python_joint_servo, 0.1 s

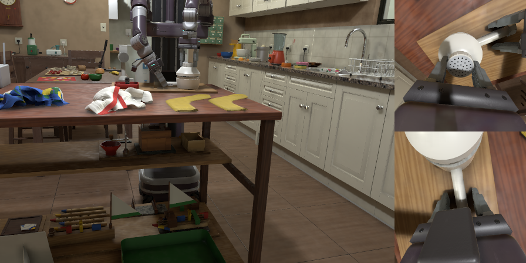R joints 4 76 22 46 45 48 -127, 556 -103 893, 0 53 -85, 100 -1 0, 56. L joints -19 71 -4 69 0 44 165, 556 16 989, 0 0 -100, -56 -83 0, 57. Torso joints 879. Base. Camera 2162 -284 1091, -94 21 -26, 21 98 4
right.servo_j([0.062, 1.324, 0.392, 0.796, 0.786, 0.834, -2.223])
right.gripper.move(0.056)
left.servo_j([-0.336, 1.232, -0.067, 1.211, 0.002, 0.760, 2.876])
left.gripper.move(0.057)
torso.move(0.879)
base.move(0.000, 0.000, 0.000)

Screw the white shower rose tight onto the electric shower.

right.servo_j([0.062, 1.323, 0.393, 0.797, 0.787, 0.833, -2.224])
left.servo_j([-0.336, 1.238, -0.063, 1.209, 0.002, 0.752, 2.876])
left.gripper.move(0.047)
